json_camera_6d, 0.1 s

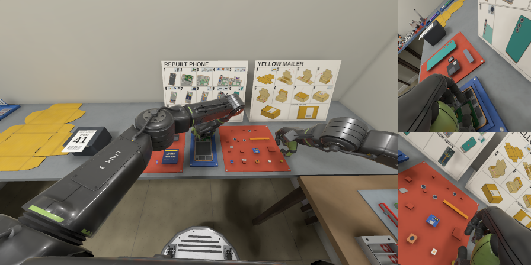R 319 64 524, 0 69 72, -1 -72 69, 11, tips 17 28 107, 18 65 108, 6 43 74, -10 40 66, -21 39 59. L 18 22 637, -3 69 72, 100 1 3, 12, tips 18 -28 107, 18 -66 108, 6 -44 74, -10 -41 65, -22 -39 59. Base. Camera 487, 0 -69 -73
{"right": {"position": [0.319, 0.064, 0.524], "rotation": [-1.000, 0.005, -0.012, -0.012, -0.721, 0.693], "gripper": 0.011, "thumb": [0.017, 0.028, 0.107], "index": [0.018, 0.065, 0.108], "middle": [0.006, 0.043, 0.074], "ring": [-0.010, 0.040, 0.066], "little": [-0.021, 0.039, 0.059]}, "left": {"position": [0.018, 0.022, 0.637], "rotation": [-0.009, -0.723, 0.690, 1.000, 0.012, 0.025], "gripper": 0.012, "thumb": [0.018, -0.028, 0.107], "index": [0.018, -0.066, 0.108], "middle": [0.006, -0.044, 0.074], "ring": [-0.010, -0.041, 0.065], "little": [-0.022, -0.039, 0.059]}, "base": [0.000, 0.000, 0.000]}

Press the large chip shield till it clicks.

{"right": {"position": [0.318, 0.064, 0.524], "rotation": [-1.000, 0.006, -0.011, -0.012, -0.721, 0.693], "gripper": 0.011, "thumb": [0.017, 0.029, 0.107], "index": [0.018, 0.065, 0.108], "middle": [0.006, 0.043, 0.074], "ring": [-0.010, 0.040, 0.066], "little": [-0.021, 0.039, 0.060]}, "left": {"position": [0.018, 0.017, 0.632], "rotation": [-0.009, -0.723, 0.691, 1.000, 0.012, 0.025], "gripper": 0.012, "thumb": [0.018, -0.028, 0.107], "index": [0.018, -0.065, 0.108], "middle": [0.006, -0.044, 0.074], "ring": [-0.010, -0.041, 0.066], "little": [-0.021, -0.039, 0.059]}, "base": [0.000, 0.000, 0.000]}
